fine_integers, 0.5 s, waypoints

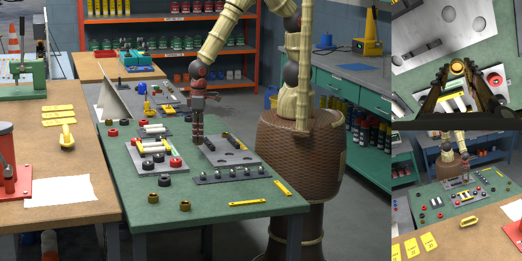R 377 291 93, 1 -1 -100, -26 97 -1, 36. Base. Camera -363 2380 832, 32 -90 -31, -94 -34 0
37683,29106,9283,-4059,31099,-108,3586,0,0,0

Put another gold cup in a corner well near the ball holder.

27564,27954,9743,5266,30999,-150,2631,1,-1,0
